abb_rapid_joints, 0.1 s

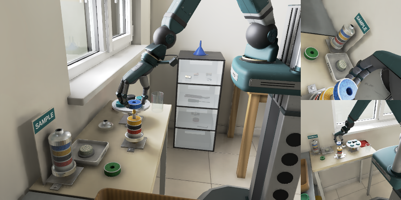R joints -36 30 116 -3 0, 491 332 978, 0 0 -100, 81 59 0, 41, tips 15 18 124, 22 74 126, 4 75 125. Torso joints 701. Base. Camera 281 1068 1281, 19 -91 -36, -98 -21 1
MoveAbsJ [-36.0,29.9,116.2,-3.2,-0.1], vmax, fine, tool0;
g_MoveTo 41.2;
Set_thumb [14.8,18.0,124.0];
Set_index [21.5,73.7,125.6];
Set_middle [3.9,74.9,125.1];
Set_torso [701.2];
Set_base [0.0,0.0,0.0];

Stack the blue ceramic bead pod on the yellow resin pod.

MoveAbsJ [-36.1,30.8,115.8,-3.7,-0.1], vmax, fine, tool0;
g_MoveTo 26.6;
Set_thumb [15.7,31.1,121.7];
Set_index [21.1,64.9,124.2];
Set_middle [4.2,70.3,124.2];
Set_base [0.2,0.0,0.0];
